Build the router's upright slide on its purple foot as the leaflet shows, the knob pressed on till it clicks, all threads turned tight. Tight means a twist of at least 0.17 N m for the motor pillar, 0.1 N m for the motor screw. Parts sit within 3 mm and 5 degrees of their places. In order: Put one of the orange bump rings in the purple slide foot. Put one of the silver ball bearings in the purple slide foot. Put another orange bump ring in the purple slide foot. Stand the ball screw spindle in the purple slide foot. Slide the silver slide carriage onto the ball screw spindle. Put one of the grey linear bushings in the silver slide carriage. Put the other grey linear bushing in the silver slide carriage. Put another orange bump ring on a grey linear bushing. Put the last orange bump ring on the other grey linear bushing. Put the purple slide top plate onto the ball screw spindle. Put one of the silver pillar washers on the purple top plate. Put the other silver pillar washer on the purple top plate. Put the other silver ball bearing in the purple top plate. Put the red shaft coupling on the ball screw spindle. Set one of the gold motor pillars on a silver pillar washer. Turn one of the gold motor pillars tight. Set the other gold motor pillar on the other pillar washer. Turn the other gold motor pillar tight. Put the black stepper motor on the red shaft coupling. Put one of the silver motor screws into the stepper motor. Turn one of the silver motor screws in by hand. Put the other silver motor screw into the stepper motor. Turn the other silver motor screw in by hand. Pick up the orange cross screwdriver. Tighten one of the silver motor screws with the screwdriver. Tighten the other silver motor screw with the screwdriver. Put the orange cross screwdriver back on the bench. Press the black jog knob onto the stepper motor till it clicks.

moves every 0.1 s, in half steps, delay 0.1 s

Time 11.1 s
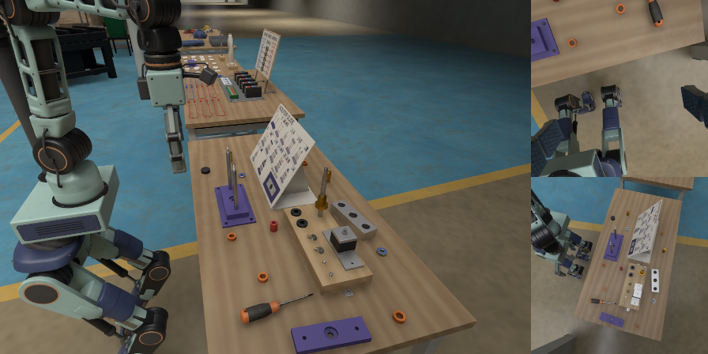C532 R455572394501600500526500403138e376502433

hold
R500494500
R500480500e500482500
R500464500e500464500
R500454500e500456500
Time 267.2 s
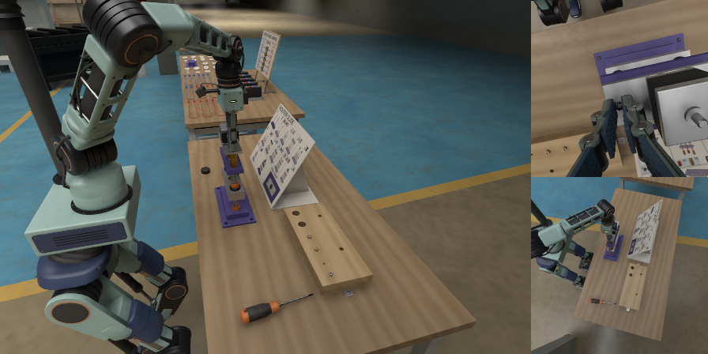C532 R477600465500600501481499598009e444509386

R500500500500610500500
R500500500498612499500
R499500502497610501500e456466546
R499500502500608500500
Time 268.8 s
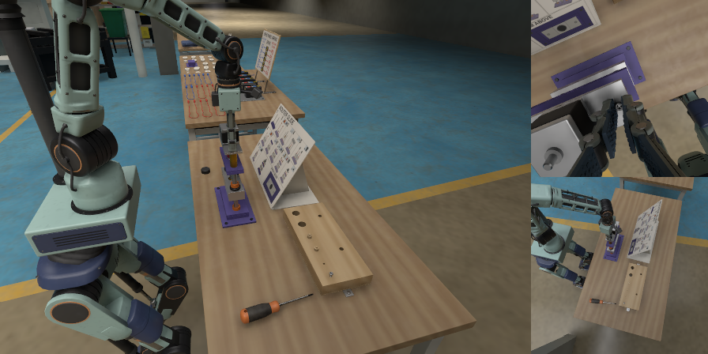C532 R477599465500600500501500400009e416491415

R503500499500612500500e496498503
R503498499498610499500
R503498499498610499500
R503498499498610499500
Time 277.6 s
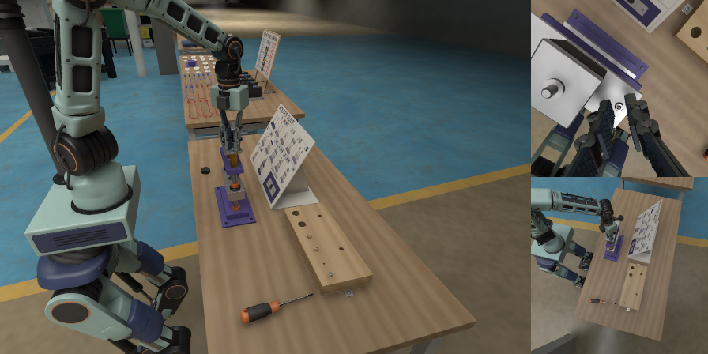C532 R477599465500600501595500470017e420492410

R500500500500390500500
R500500500500390500500e537518459
R500500500500390500500
R500500500500392500500
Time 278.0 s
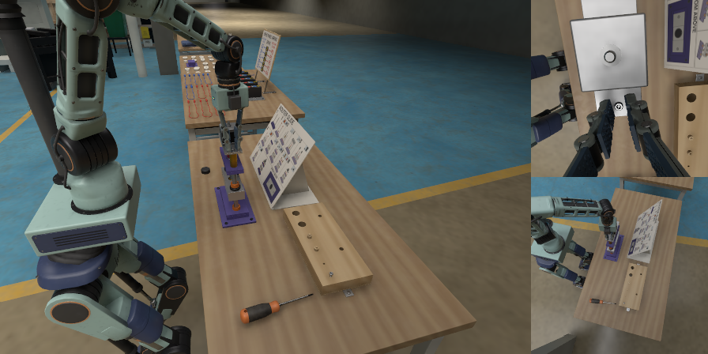C532 R477599465500600501586500551017e426495402

R500502500500390500500
R500502500500388500500
R500502500500392500500
R500502500500398500483
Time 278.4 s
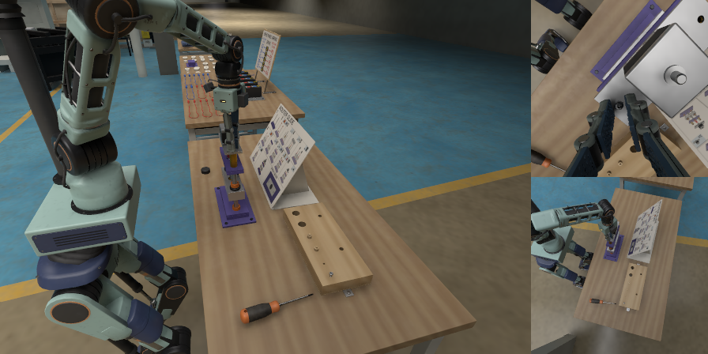C532 R477600465500600500522500597017e436502393

R500502500500434500500
R500502500500484500500
R498500499500542500500
R498500499500588500500
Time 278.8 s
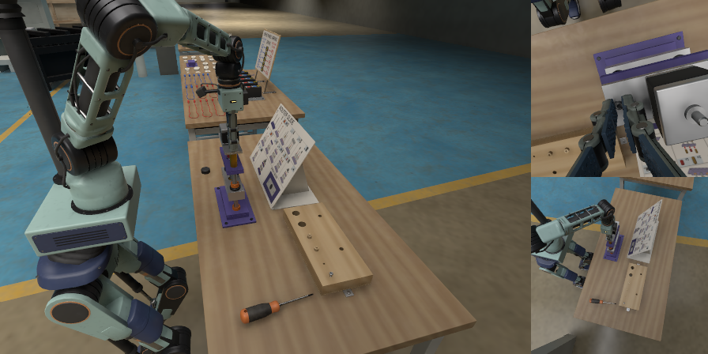C532 R477600465500600500475500597010e442507388

R500500500500606500500
R500500500499612502500e455464544
R499500502499612502500
R499500502498610499500
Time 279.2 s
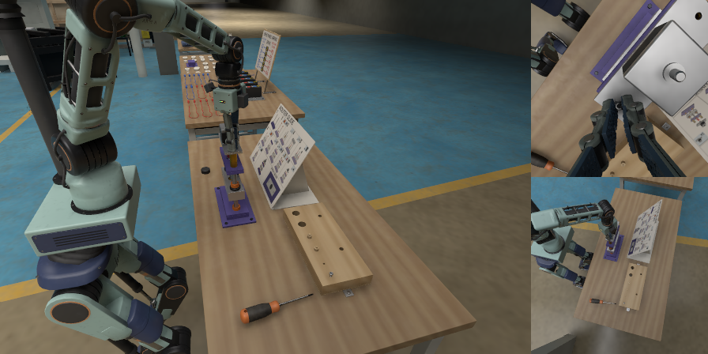C532 R477600465500600501535499594009e433500395

R499500502498610499500
R499500502498608499500
R501500503500610500500
R501500503500610500500e477490529
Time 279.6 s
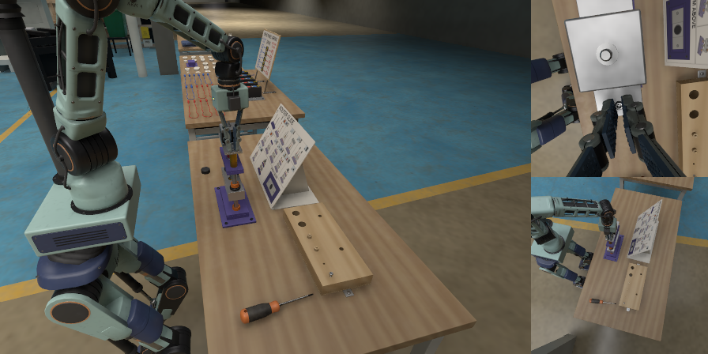C532 R477600465500600500596500527009e423494405

R501500503500610500500
R501500503500610500500
R503500504500608500500
R503500502500612500500
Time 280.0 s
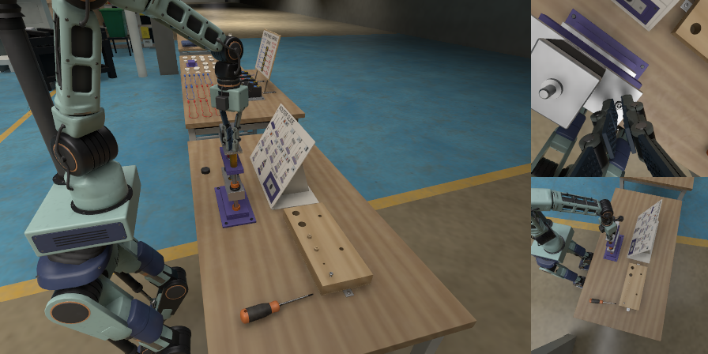C532 R477600465500600501586500449009e418492411

R503500502500610500500
R503500502500610500500
R503500502500608500500
R504500500500610500500e497500505
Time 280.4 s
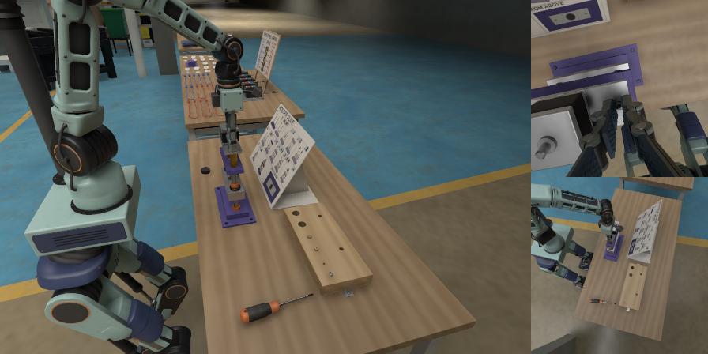C532 R477600465500600500520501402009e416491415

R503500499500610500500
R503500499498610499500
R503500499498610499500
R503500499498612499500
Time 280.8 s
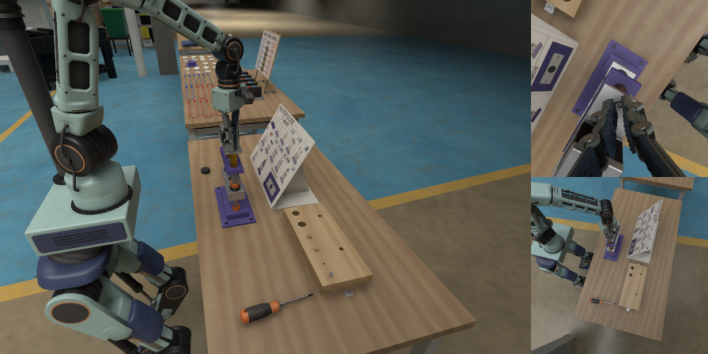C532 R477600465500600501442500418009e415491417

R503500499500612500500
R500500500500602500500
R502500501501564498500
R502500501498524499500
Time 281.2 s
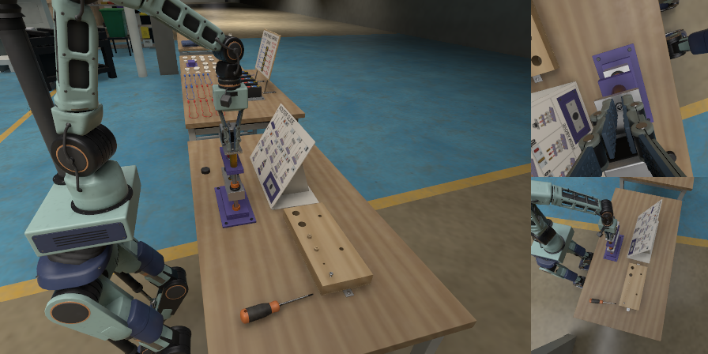C532 R477600465500600501401500486009e414491418

hold
R502500501500500500500
R502500501501498498510
R502500501501498498508
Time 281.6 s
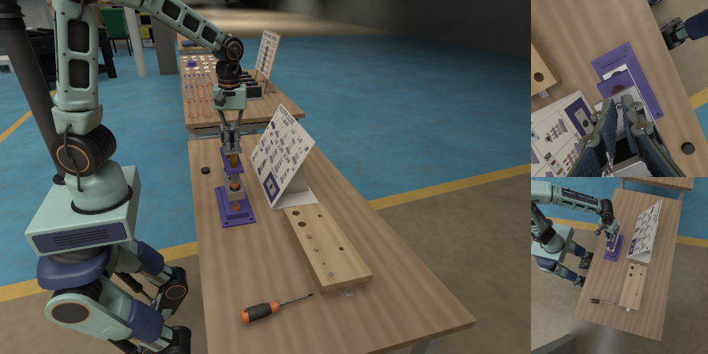C532 R477600465500600500400500497009e414491418

hold
R498502499
hold
hold
R499484497
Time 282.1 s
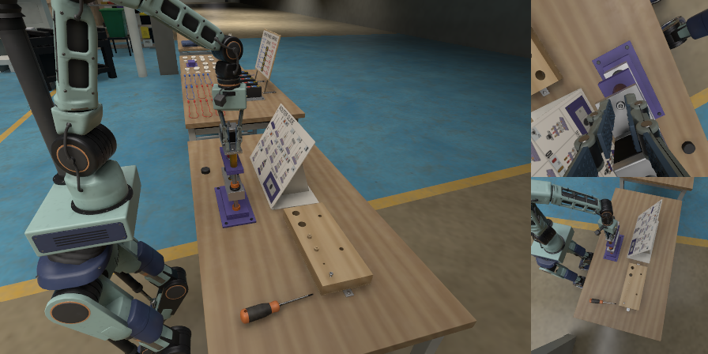C532 R477599465501600501400501496017e413490418

R503468495499496502500
R515466485500492500500
R527482472500488500500
R542508453500482500500
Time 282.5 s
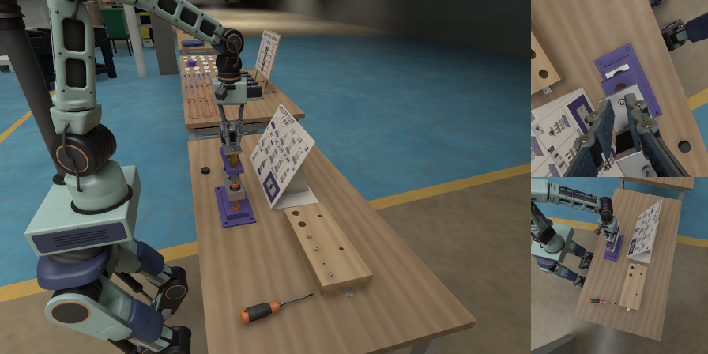C532 R479594464500600500400501493017e411490418

R557532438500474500500e547510478
R566546431500468500500
R568552428500462500500
R565552428500458500500
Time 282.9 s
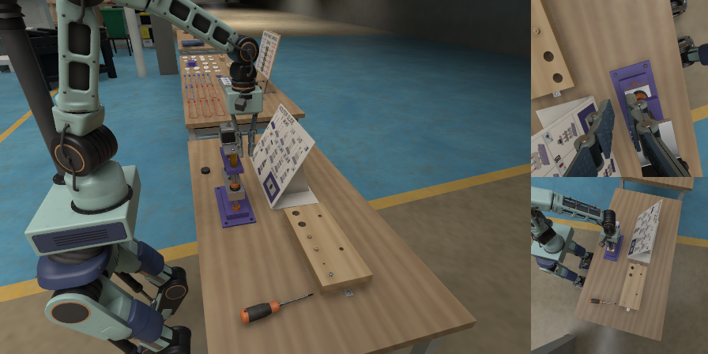C532 R490600451500600500403500475017e420492414

R565552428500456500506
R565552428501454498500
R568552428499452497500
R568552428499452497500e559540451
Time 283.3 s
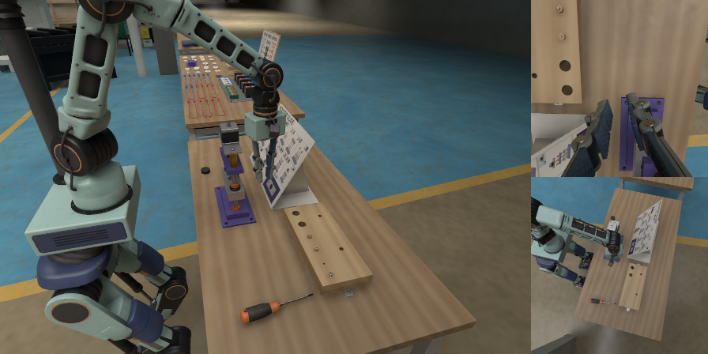C532 R502610437499600501414499449022e433498406

R567552429499450497500
R566552427501450498500
R566552427501452498500
R567552429499454497500
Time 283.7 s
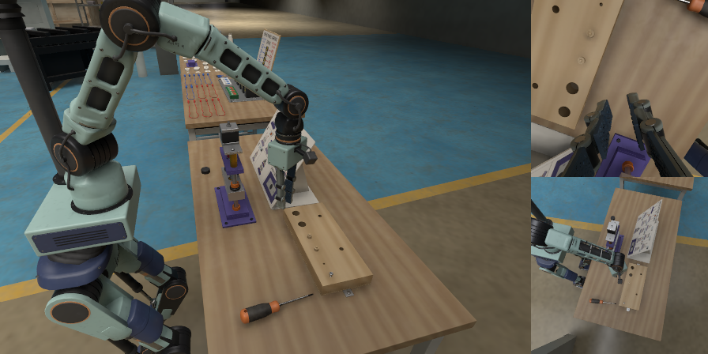C532 R518622419500600501443500418023e447508396

R567552429498454499500
R568552428498458499500e546570455
R566552427499460497500
R565552428499466497500
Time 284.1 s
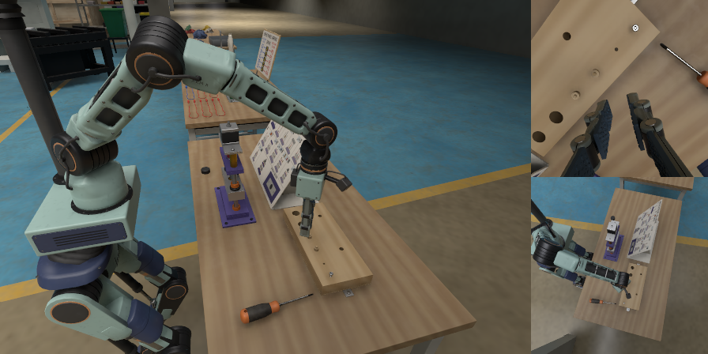C532 R532634403499600500473500404023e458522386

R564552435499470497500
R550548448499478497500
R534538464499484497500
R519520483
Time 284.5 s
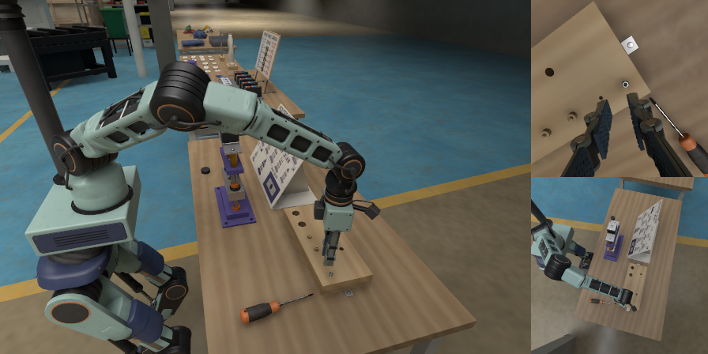C532 R544644390499600500493500400023e466538380

R506506497
hold
hold
R500514500
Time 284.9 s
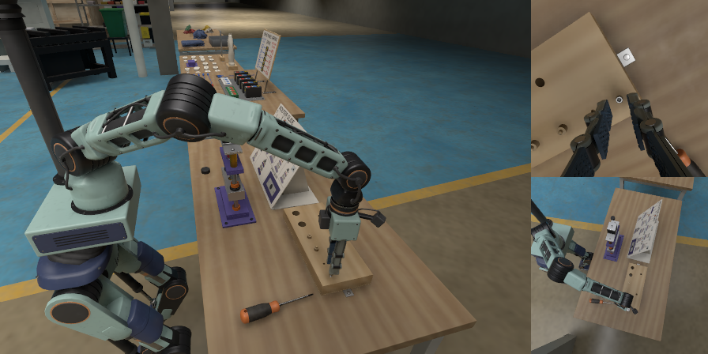C532 R547648386500600500498500400023e468541379

R500530500
R501534503500498500500
R501526503
R500514500
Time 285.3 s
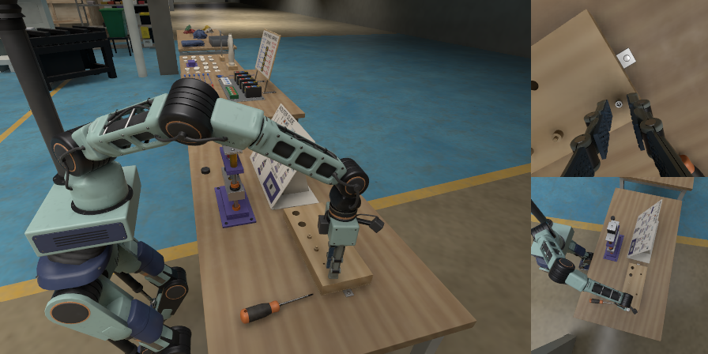C532 R547653386500600500499500400023e469544379

hold
hold
R500500500500500500477
hold
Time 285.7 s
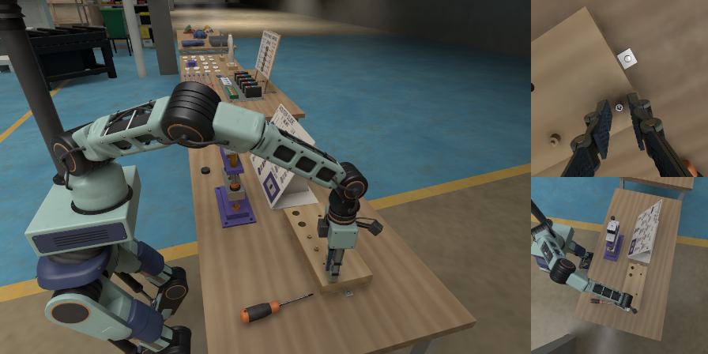C532 R547655386500600500499500400023e469545379

hold
hold
hold
hold
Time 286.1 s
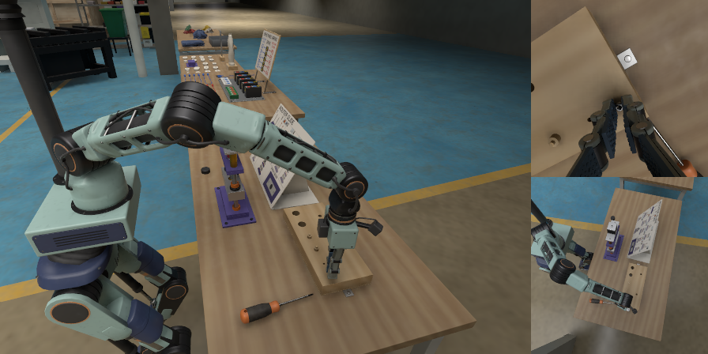C532 R547655386500600500499500400010e469545379

hold
hold
R499480502500498500500
R497458505500494500500e487478495
R489434517500480500500
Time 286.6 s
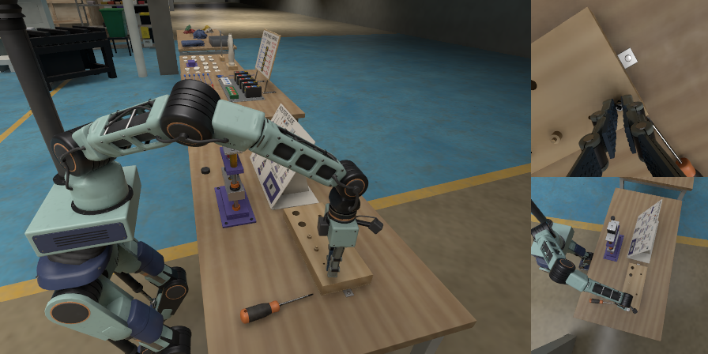C532 R547652387500600500500500400009e469544379

R476422530500466500500
R468416546500454500500
R459420557499444502500
R453422563501436503500
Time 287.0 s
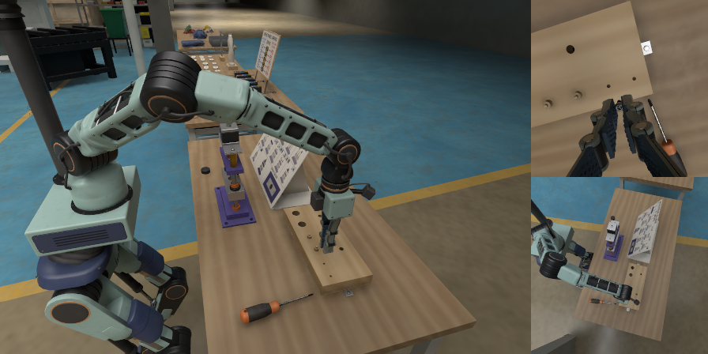C532 R542635395502600500528499404009e463532379

R449424568501432503500e462452502
R448430569501428503500e463458500
R450432570501422503500e466460504
R449434572501418503500e469466506
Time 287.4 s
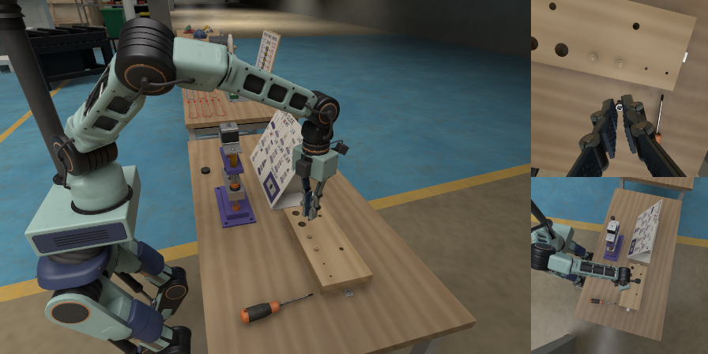C532 R531619409501600500572499431009e454521381

R448434574501416503500e470470504
R446436573499414502500e475476504
R446436573499410502500
R448440574501410503500
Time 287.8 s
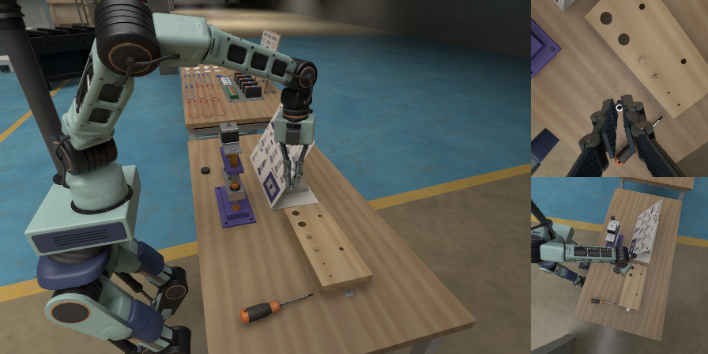C532 R519605425501600499599499488009e447513382

R449442572501410503500
R448442574501408503500e494494503
R447440576502408501500e501500503
R448444574501410503500e506502506
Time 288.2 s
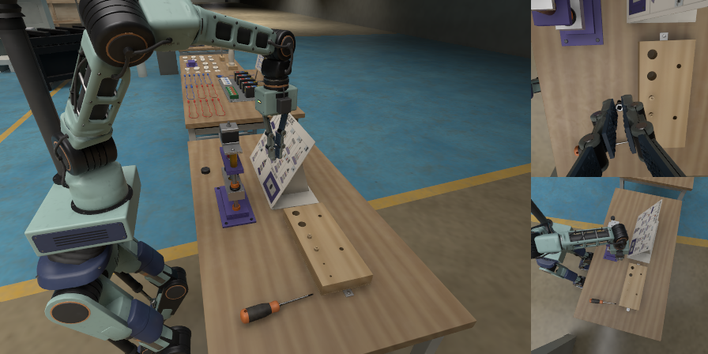C532 R508592441501600500585499553009e443510383

R445446575499410502500e512504511
R443446578499410502500
R442448580501410503500
R444454581501416503500
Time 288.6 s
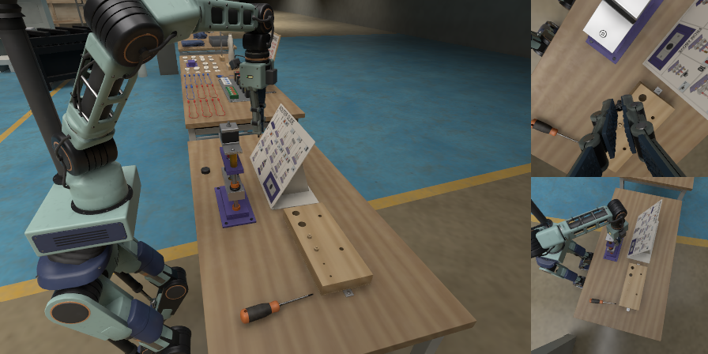C532 R496580458501600499532500595009e445510386

R442458584502416501500
R439466585502420501500
R439476581500426500500
R443488578500434500500e533516552
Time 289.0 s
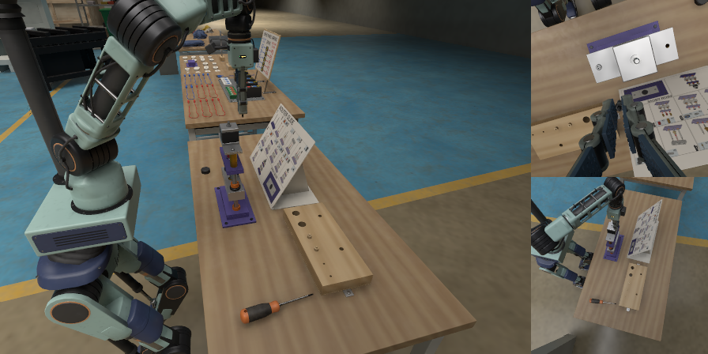C532 R483572476500600500471500596009e451512394

R449502572500446500500
R456522563502452501500
R463540550502456501500
R471562539502458501500
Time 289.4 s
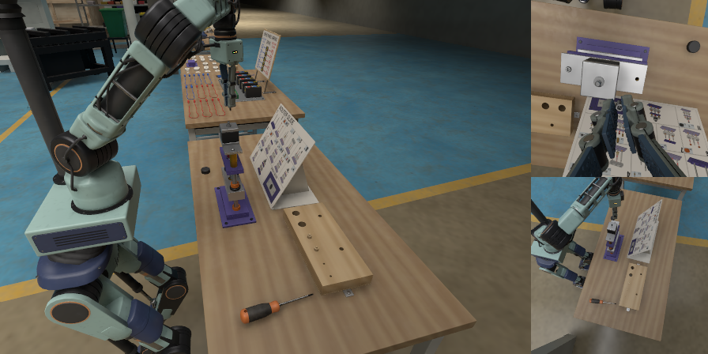C532 R473574491500600500436500576009e457515405

R480574528502460501500
R490570515502468501500
R494558506502478501500
R499534502500488500500
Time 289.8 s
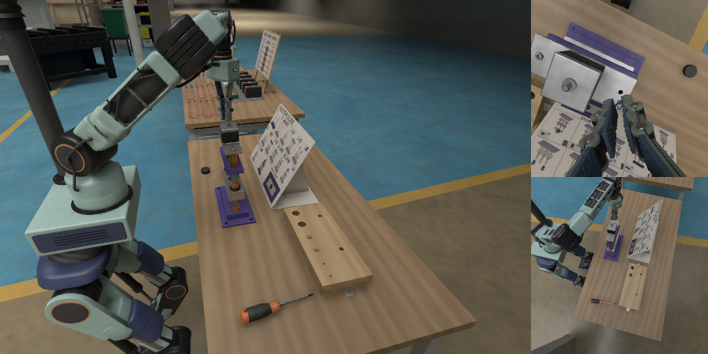C532 R469588496500600500417500556009e463521409

R500510500500496500500
hold
hold
R502514501e509510500
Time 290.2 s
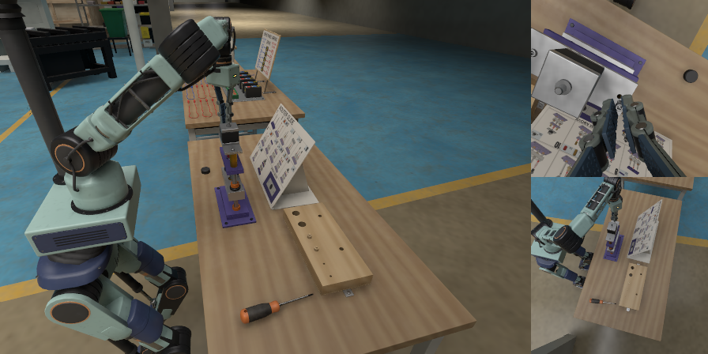C532 R469591496500600500416500554009e464523409

R502528501
R500528500
R498520499
hold
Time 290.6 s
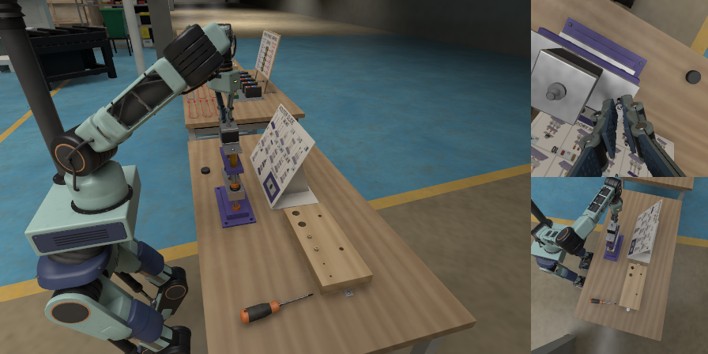C532 R469596496500600500416500554009e466525409

hold
R500500500
hold
R500502500
R500510500
R499518502
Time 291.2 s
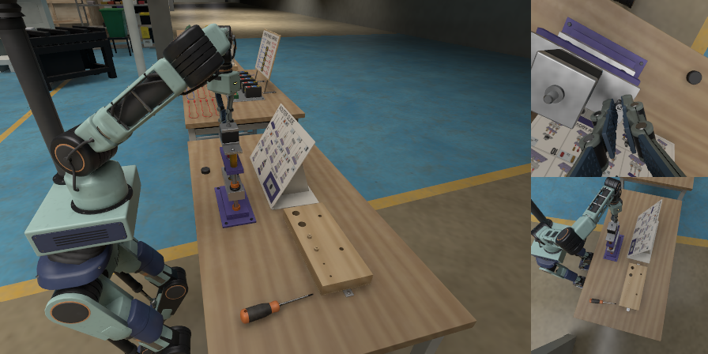C532 R469597496500600500416500554009e466525409

R499514502
hold
hold
R502502501500546500500
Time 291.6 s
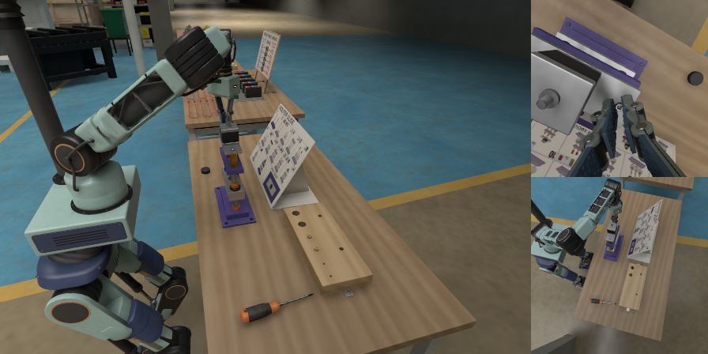C532 R469599496500600500416500554009e467526409

R502502501500592500500
R502502501500610500500e465456506
R502502501498612499500
R502502501498612499500
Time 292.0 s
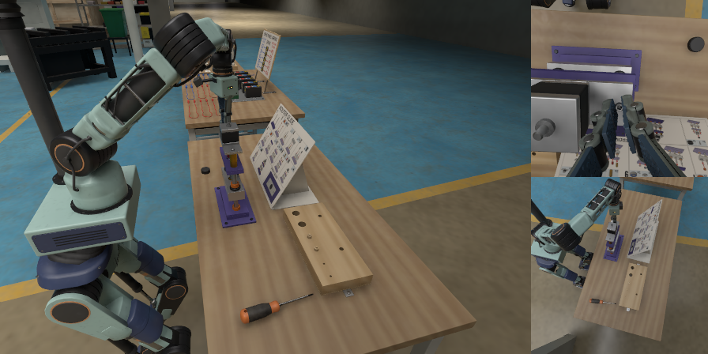C532 R469599496499600500455500590009e462520410

R502502501499612497500e456458512
R500502500501610498500
R502502501500612500500
R502502501498614499500
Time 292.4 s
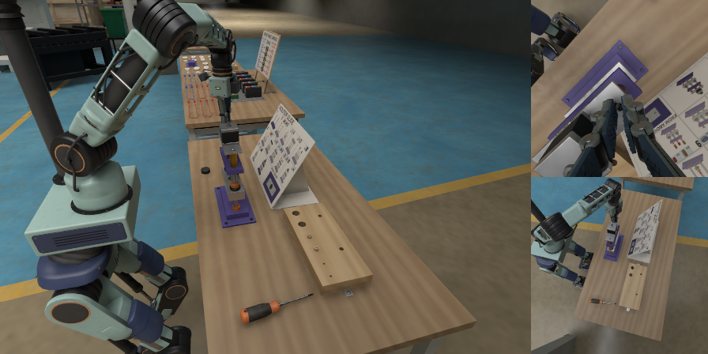C532 R469599496500600501536500593009e453511412

R500502500498610499500e456466521
R500502500498610499500
R500502500500612500500
R500502500498612499500
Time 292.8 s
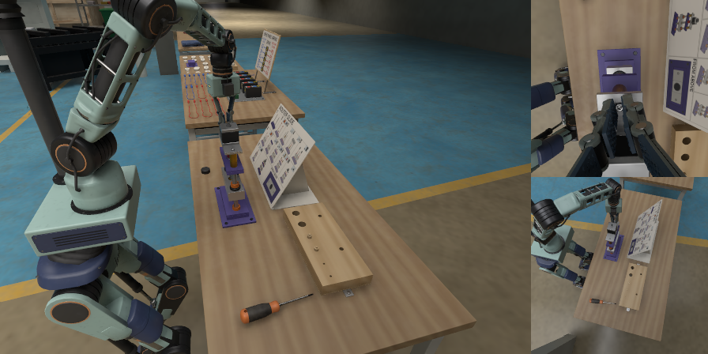C532 R469599496500600500593500536009e443503417

R500502500498612499500e465482522
R500502500500612500500
R500502500500610500500
R500502500500610500500
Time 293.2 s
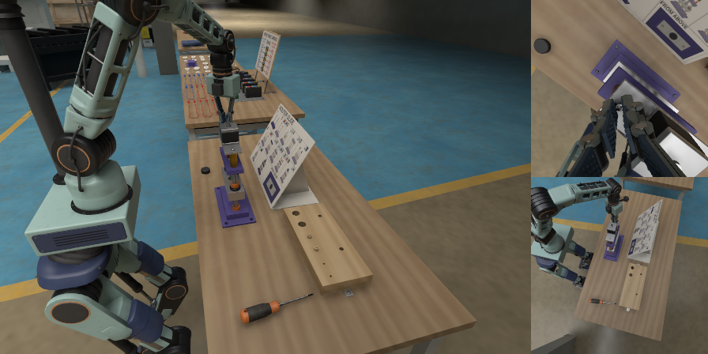C532 R469599496500600501589501455009e435498422

R500502500500612500500
R500502500500610500500e482494513
R500502500498610499500
R500502500500612500500
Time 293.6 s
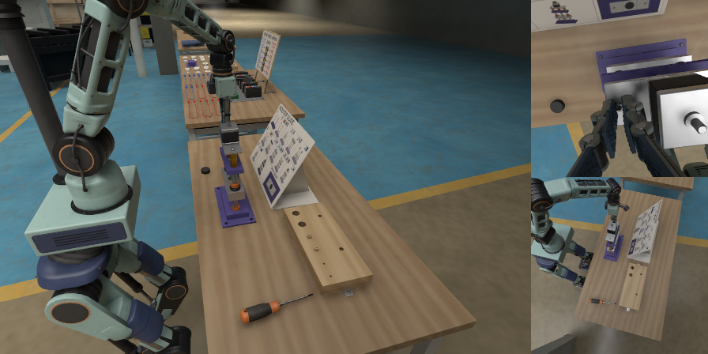C532 R469599496500600501527501404009e429496425

R500502500500612500500
R500502500500610500500
R500502500500610500500
R500502500500612500500
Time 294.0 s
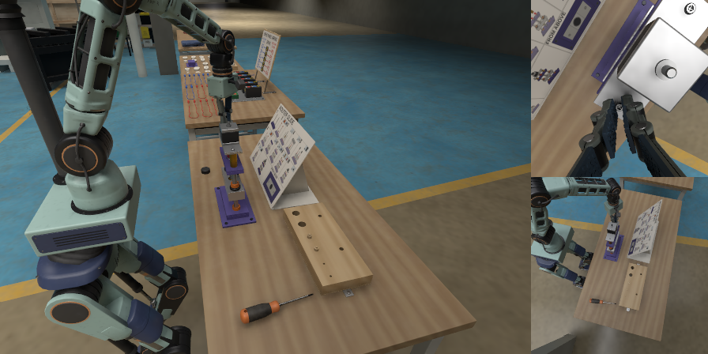C532 R469599496500600501447501415009e425495428

R500500500500604500500
R502500501500564500500
R500500500500524500500
hold
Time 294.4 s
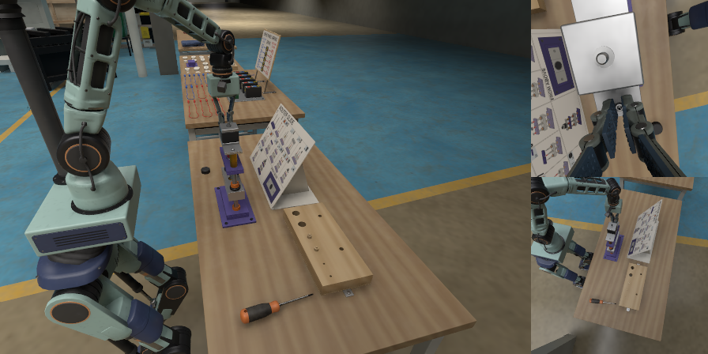C532 R469599497500600501405500469009e422494430

hold
R502500501498498499510e508502498
R502500501500490500508
R500500500500452500500
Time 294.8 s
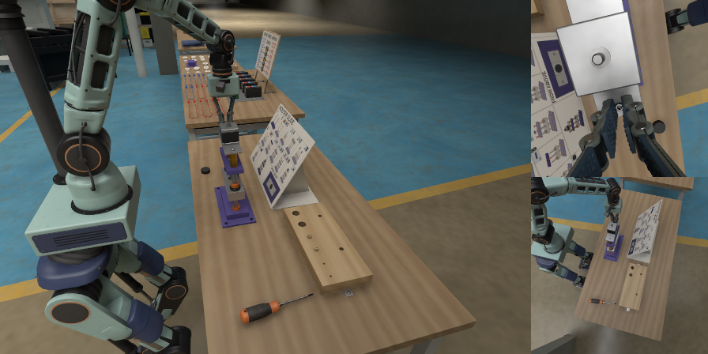C532 R469599497500600500404501470010e422495430

R497500501500412500500
R500498500500392500500
R501498498499388502500
R500500500499390502500e521506487
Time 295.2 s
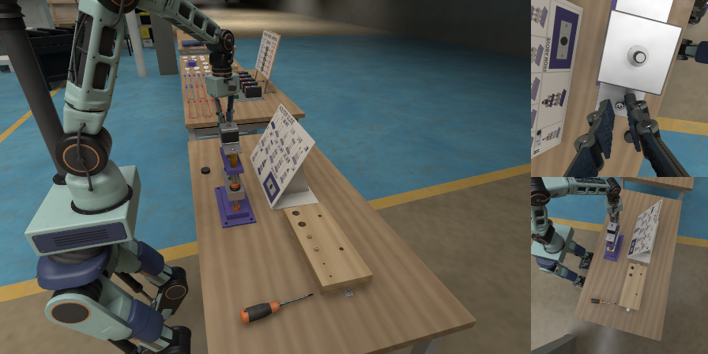C532 R469599497501600501434501425017e424495429

R499500502500390500500
R500500500500390500500
R500500500500388500500
R500500500500388500500e525508484
